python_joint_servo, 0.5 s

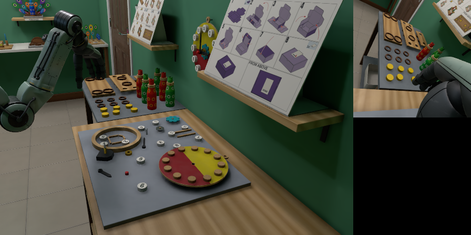R joints 40 27 121 25 -115 -22, 539 -257 274, 0 0 -100, 100 0 0, 115, tips 19 -13 148, 27 125 149, 5 126 150, -16 126 145. Torso joints 646. Base. Camera -478 -790 610, 90 15 -42, 17 -99 2
arm.servo_j([0.690, 0.472, 2.106, 0.438, -2.011, -0.385])
arm.gripper.move(0.115)
arm.move_thumb(0.019, -0.013, 0.148)
arm.move_index(0.027, 0.125, 0.149)
arm.move_middle(0.005, 0.126, 0.150)
arm.move_ring(-0.016, 0.126, 0.145)
torso.move(0.646)
base.move(0.000, 0.000, 0.000)

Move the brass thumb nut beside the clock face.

arm.servo_j([0.692, 0.471, 2.110, 0.440, -2.012, -0.385])
base.move(0.084, -0.009, -0.224)
